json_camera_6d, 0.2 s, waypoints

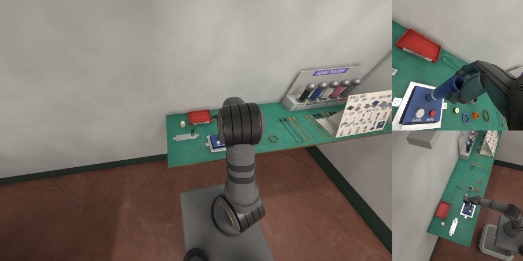R 161 -48 798, -3 62 78, 29 -74 60, 35, tips 13 14 105, 20 61 105, 5 61 106. Base. Camera 1558, 0 -63 -78
{"arm": {"position": [0.161, -0.048, 0.798], "rotation": [-0.957, -0.246, 0.155, 0.289, -0.743, 0.604], "gripper": 0.035, "thumb": [0.013, 0.014, 0.105], "index": [0.020, 0.061, 0.105], "middle": [0.005, 0.061, 0.106]}, "base": [0.000, 0.000, 0.000]}

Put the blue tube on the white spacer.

{"arm": {"position": [0.161, -0.046, 0.799], "rotation": [-0.865, -0.406, 0.294, 0.501, -0.674, 0.543], "gripper": 0.020, "thumb": [0.015, 0.024, 0.103], "index": [0.020, 0.056, 0.105], "middle": [0.005, 0.057, 0.105]}, "base": [0.000, 0.000, 0.000]}
